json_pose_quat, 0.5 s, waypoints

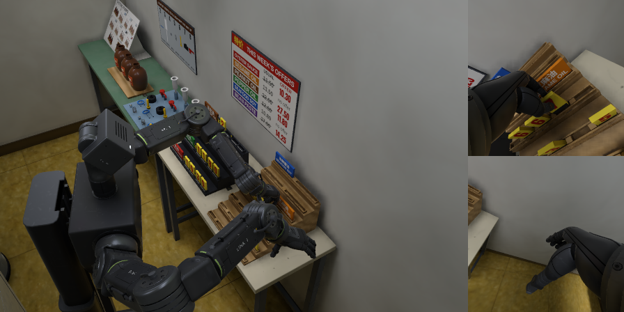R 528 -227 406, 0 0 -100, 100 0 0, 81, tips 13 -10 103, 18 89 104, 3 90 105, -11 90 102, -24 88 86. L 584 151 147, 0 0 -100, -94 -35 -1, 0, tips 13 -32 104, 14 -50 105, 5 -37 59, -8 -34 52, -18 -34 47. Base. Camera 251 -849 1344, 14 73 -67, 98 -19 0
{"right": {"position": [0.528, -0.227, 0.406], "rotation": [0.001, -0.707, -0.707, 0.000], "gripper": 0.081, "thumb": [0.013, -0.010, 0.103], "index": [0.018, 0.089, 0.104], "middle": [0.003, 0.090, 0.105], "ring": [-0.011, 0.090, 0.102], "little": [-0.024, 0.088, 0.086]}, "left": {"position": [0.584, 0.151, 0.147], "rotation": [0.003, -0.820, 0.572, 0.000], "gripper": 0.000, "thumb": [0.013, -0.032, 0.104], "index": [0.014, -0.050, 0.105], "middle": [0.005, -0.037, 0.059], "ring": [-0.008, -0.034, 0.052], "little": [-0.018, -0.034, 0.047]}, "base": [0.000, 0.000, 0.000]}

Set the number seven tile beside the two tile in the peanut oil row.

{"right": {"position": [0.528, -0.228, 0.405]}, "left": {"position": [0.572, 0.210, 0.253], "rotation": [0.003, -0.823, 0.568, 0.000], "thumb": [0.013, -0.035, 0.104], "index": [0.014, -0.047, 0.105], "ring": [-0.008, -0.034, 0.053]}}
